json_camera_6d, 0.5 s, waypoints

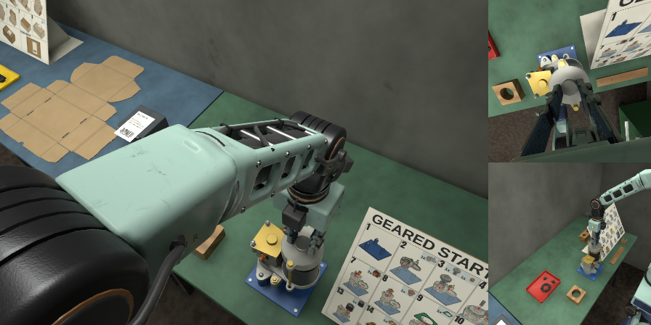R 112 146 668, 9 61 79, 82 40 -41, 31. Base. Camera 1719, -10 -61 -79
{"arm": {"position": [0.112, 0.146, 0.668], "rotation": [0.567, -0.680, 0.465, 0.819, 0.404, -0.408], "gripper": 0.031}, "base": [0.000, 0.000, 0.000]}

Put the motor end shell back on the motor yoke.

{"arm": {"position": [0.112, 0.152, 0.674], "rotation": [0.568, -0.680, 0.464, 0.818, 0.404, -0.408], "gripper": 0.022}, "base": [0.000, 0.000, 0.000]}
